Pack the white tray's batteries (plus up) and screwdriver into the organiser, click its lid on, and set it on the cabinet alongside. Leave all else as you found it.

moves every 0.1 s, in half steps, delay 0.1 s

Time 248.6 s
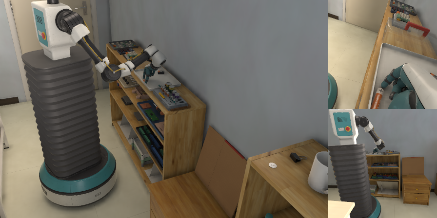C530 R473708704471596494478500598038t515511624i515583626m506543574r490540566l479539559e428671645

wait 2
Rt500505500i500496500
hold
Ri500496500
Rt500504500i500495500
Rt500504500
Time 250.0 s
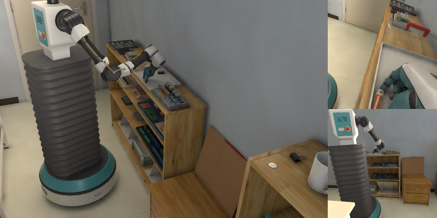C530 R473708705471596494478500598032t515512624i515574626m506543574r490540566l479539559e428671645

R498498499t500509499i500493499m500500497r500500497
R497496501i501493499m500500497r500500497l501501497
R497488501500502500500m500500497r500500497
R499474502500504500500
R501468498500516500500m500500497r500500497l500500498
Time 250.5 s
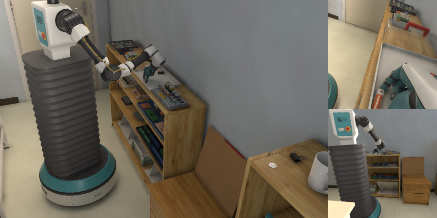C530 R473707704471596494479500598030t515514624i515574625m506544569r490540561l479540555e428671644

R504474496500534500500
R507484495500550500500m500500497r500501498l500501498
R510488494500560500500
R511490492500566500500
R511492492501568498500m500501499r499501499
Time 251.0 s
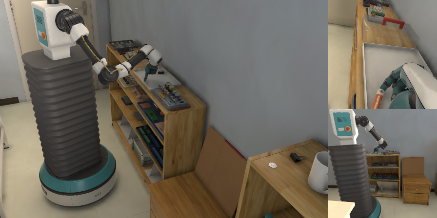C530 R475703704471595504514500599030t515514624i515574625m506544565r490541558l479541553e426669633

R510494494501568498500
R509496496500568500500
R509498496500568500500
R509498496500568500500
R509498496500566500500
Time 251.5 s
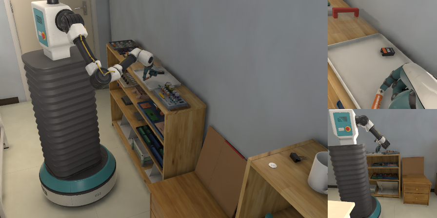C530 R479702702478596519565500576031t515514624i515574625m506545565r490542558l479541553e418668620

R509500496500568500500
R509500496500568500500
R506502496500568500500
R508504497498566499500
R508506497497568501500
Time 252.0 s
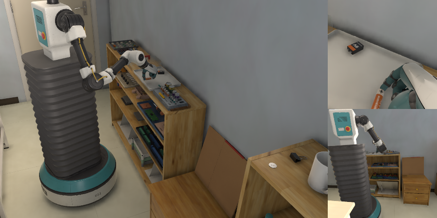C530 R481703701491595529595500530031t515514624i515574625m506545565r490542558l479541553e406677626

R507508499497562501500
R504510500499552502500
R504516500498534499500
R502522501498518499500
R500520500
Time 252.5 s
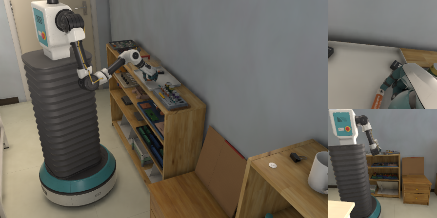C530 R483705701503595530599500490031t515514624i515574625m506545565r490542558l479541553e395686645

R497512501
hold
hold
Rt500506500i500494500
Rt500502500i500498500
R499498502t500499500i500501500
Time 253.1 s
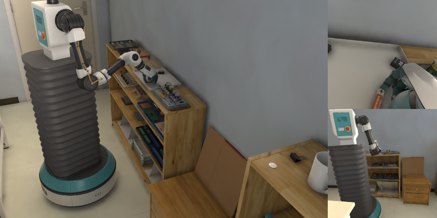C530 R484708700504596529599500487031t515514624i515574625m506545565r490542558l479541553e394687646

Rt500497500i500503500
Rt500495500i500505500
Rt500495500i500509500m500499504r500500503l500498502
Rt500495500i500509500m500500506r500500504l501498503
Rt500498500i500508500m500500506r500499503l501497503
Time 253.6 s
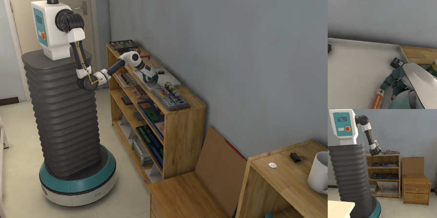C530 R484708700504596529599500487037t515509624i515579625m506544565r490542558l479541553e394687646

R499496502t501500500m500500506r500500502l500500504
R499482502502496501500t500502500r500499505l500500504
R502470501502490501500t500506500i500494500r500499504l500501503
R507468499504472500500t500509500i500490500m500500497r500500499l501501499
R510476498509454500500t500501500i500498500m500500501r500500501l500500501
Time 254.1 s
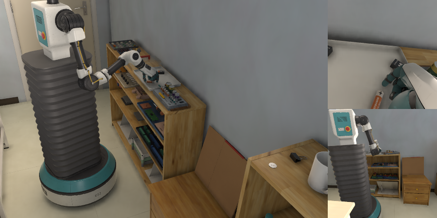C530 R484706700503595530600500490040t515509624i515586625m506544574r490540565l478539559e395686644

R513482497511442501500i500502500
R513486497513438502500
R513488500512436504500
R513490502513438506500
R513490502511440505500
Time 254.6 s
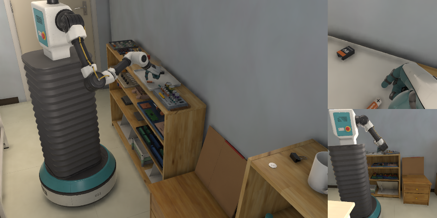C530 R486702700489593535596500529038t515510624i515583625m506544574r490540566l478539560e411672621

R513492502511442505500
R514492503510442507500
R514492503509440509500
R516490504509436509500
R515490505508434511500
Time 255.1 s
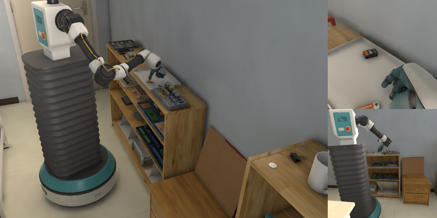C530 R489701700465589530566501575038t515510624i515583625m506544575r490540566l478539560e426662619

R513490506508434511500
R509490509505436512500
R505492507503448508500
R502494505502464505500
R498496499499482502500
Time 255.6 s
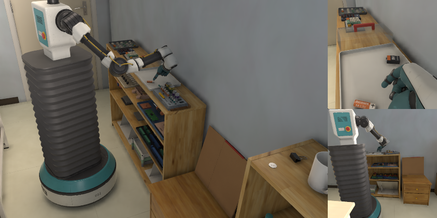C530 R492699700446583512520500598038t515510624i515583625m506544575r490540566l478539560e440660644

hold
hold
R497496501500500500500
hold
hold
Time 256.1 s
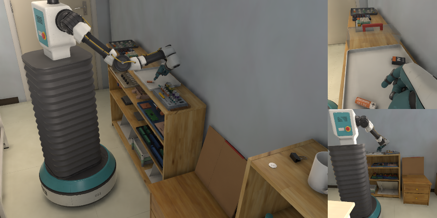C530 R492699700445583507512500599038t515510624i515583625m506544575r490540566l478539560e442658649

hold
R496498500t500512500i500488500
R494500499
R494500499t500512500i500488500
R493500501t500510500i500494500
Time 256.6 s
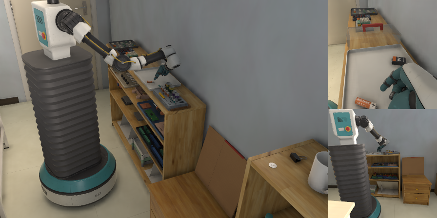C530 R492699700444583507512500599024t515520624i515573626m506544575r490540566l478539560e442658649

R493500501i500494500
R493500501t500502500i500495500
R493500501i500497500
R493500501t501505499i501493499m500500498r500500499l501500499
R493500501t501500500i500499500m499500500r500500501l501500500
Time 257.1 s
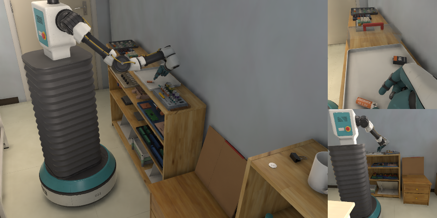C530 R491700700444583507512500599014t515526624i515566626m506544574r490540566l478539560e442659649

R493498501t500504499i500495499m500500499r500500499l501500499
R493498501t499499500i499502500m500500501r500500501l500500501
R493500501
hold
R493502501
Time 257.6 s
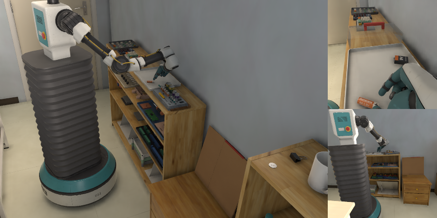C530 R490701701444583507512500599010t515529624i515564625m506544574r490540566l479539560e441660648

R486516502i500501500
R480532504
R483536503
R490528502
R496516500
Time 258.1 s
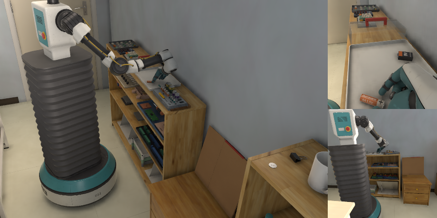C530 R488707701444583507512500599011t515528624i515565625m506544574r490540566l478539560e439662648

hold
hold
Rt499504500i500496500
hold
Ri500496500
Rt499504500i500495500
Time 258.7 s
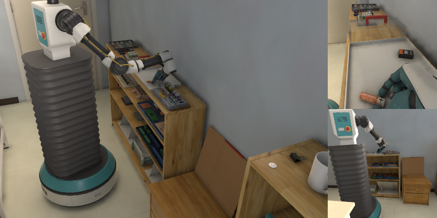C530 R488708701444583507512500599010t516529624i515564625m506544574r490540566l478539560e439662649

Ri500495500
Rt499504500i501495500
Rt499504500i501494500
Rt499503499i500496499l500500499
Rt500507498i501493497m500500497r500500497l501500497
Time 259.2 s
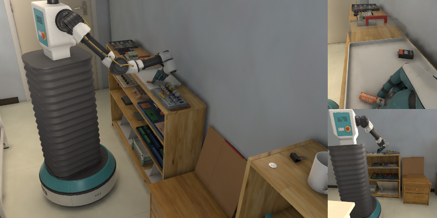C530 R488708701444583507512500599003t516533625i516559626m506544574r490540566l478539560e439662649

Ri501493497
Rt499509498i501492498m500500497r500500497
R496498500i501492498m500500497r500500497l501500497
R497496501
R497494501m500500497r500500497
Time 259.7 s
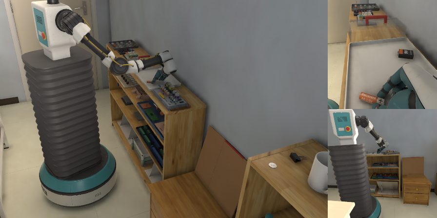C530 R488708701444583507512500599002t516533625i516557626m506544571r490540563l479539557e439662649

R497490501m500500497r500500497l500501498
R496484500t500506498i501494498m500500497r500501498
R496478500i501495498
R496482500t502506498
Rm500500501r500501501l500500501
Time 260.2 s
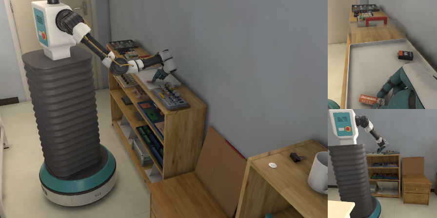C530 R488706701444583507512500599002t515533625i516557626m506544567r490541559l479540554e439662648

hold
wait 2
R498496499
R498494499
hold
hold
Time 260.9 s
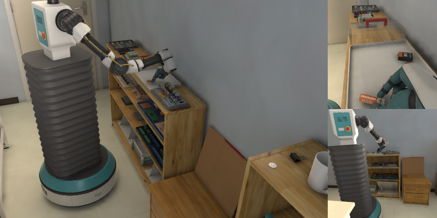C530 R488706701444583507512500599002t515534624i516557626m506544568r490541560l479540555e439662648

hold
R500484491492504498500
R505470480482508496500
R513458464468518493500
R518456451456524489500
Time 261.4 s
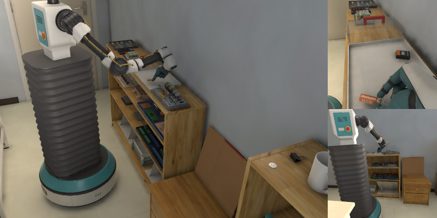C530 R489702698446584503516507598002t515534624i516557626m506544568r490541560l479540555e439662646

R523456440447530485500
R526458435445532481500t502506499
R528460431447536476500t502507498i501494498
R526462430447536471500t502508498i501493498m500500499r499500499l500501499
R527464428449536468500i501492498m500500498r499501498
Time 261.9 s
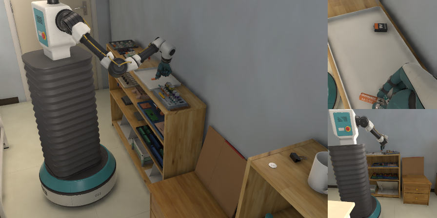C530 R496693682456588479545541579002t516534624i516557625m506544568r490541560l479540555e438660639

R527466428453534465500t501508498l500501498
R528470427454534461500m500500498r500501498
R526472426456532458500
R526476426461530453500
R527480424463528448500
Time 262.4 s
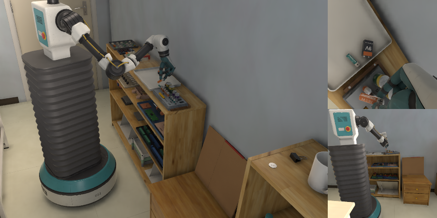C530 R503687665472586458575547547002t517534624i516557626m507544565r490542558l478541553e436662636

R526486421465526445500
R527494420469522442500
R525512423473518442500
R523528431480514445500
R513542455487508464500
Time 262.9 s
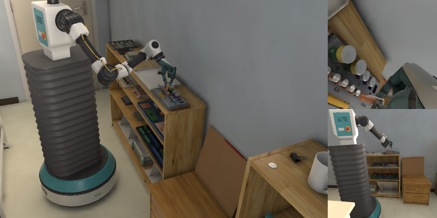C530 R511686644503578438598512518002t517534624i516557626m507544565r490542558l478541552e427665625

R506542479493502483500
R500530496496500494500t501507498i501494498
Rt501505499i501496499m500500501r500500501l501500501
Rr500499501l501499501
Rm500500502r500499502l501499502
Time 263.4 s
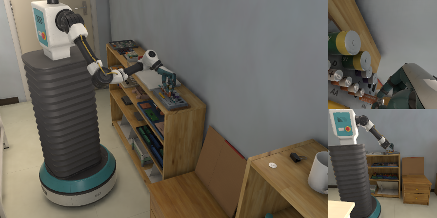C530 R513693639511574434599500516002t517534624i516557626m507544565r490542558l478541553e420668622

Ri500495498
R499500502502500501500
R503508504506500501500
R503510504508498502500
R501508503
R499502502
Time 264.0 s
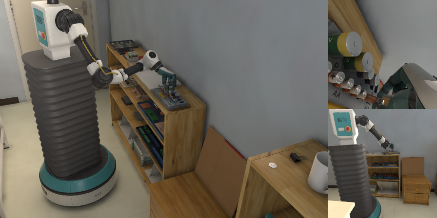C530 R514694639510576436599500516002t517534625i516557626m507544567r490541560l479540554e420667621

R499500497
R499500497494500499500
R498502504486500497500
R497504510484500496500
R496504513492500498500
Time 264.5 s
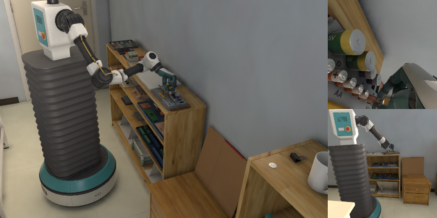C530 R514695639511574434599500517002t517534625i516557626m507544567r490541560l479540554e419669623

R496504512502500501500
R497506510508500502500
R496508507511500501500t500506498m500500501
R498510504511500501500
R499508502
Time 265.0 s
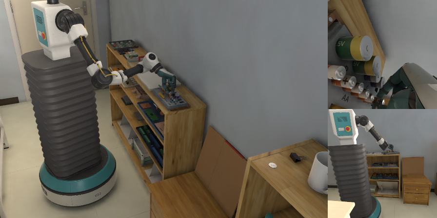C530 R514697641511574434599501517002t517534625i516557626m507544567r490541560l479540554e418671626

R499502502504500502500
hold
hold
hold
Rt500503499i501496499
